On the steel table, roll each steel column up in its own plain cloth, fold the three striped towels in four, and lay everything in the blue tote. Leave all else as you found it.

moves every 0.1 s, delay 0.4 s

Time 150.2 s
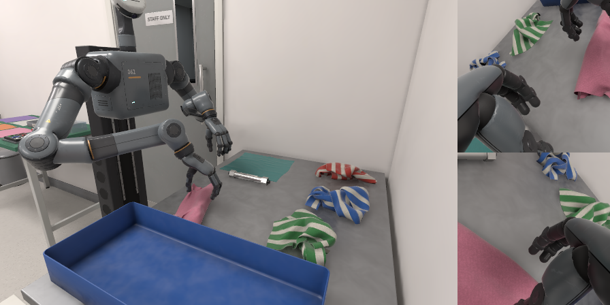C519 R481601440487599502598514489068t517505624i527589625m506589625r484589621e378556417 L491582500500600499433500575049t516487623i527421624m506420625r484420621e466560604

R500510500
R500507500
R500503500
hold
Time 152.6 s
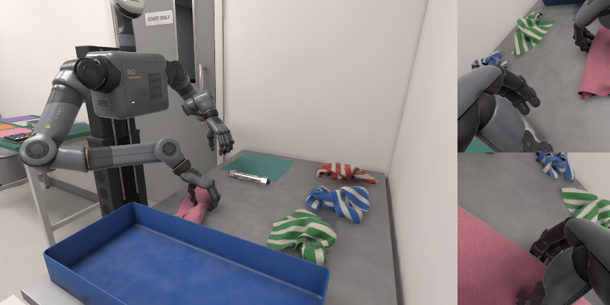C519 R481611440500600500599500488042t517519623i526576625m506577624r485576621e370559421 L491582500500600499433500575049t516487623i527421624m506420625r484420621e466560604

Rt503533489i498481495m500489497r500497500
Rt503527490i499483495m500490498r500497500
Rt503528489i498481495r500496500
Rt503528488i498480494m500490497r500495500
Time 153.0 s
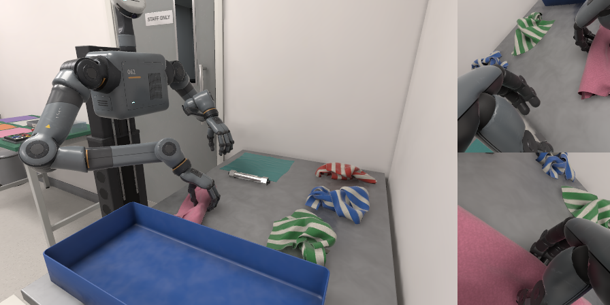C519 R481611440500600500599500488029t517526622i526570624m506573624r485570621e370559421 L491582500500600499433500575049t516487623i527421624m506420625r484420621e466560604

Rt504530488i498480494m500489497r501494500
R501499500i498479494
Rm500489497
Rt504531487m500489497r501492497
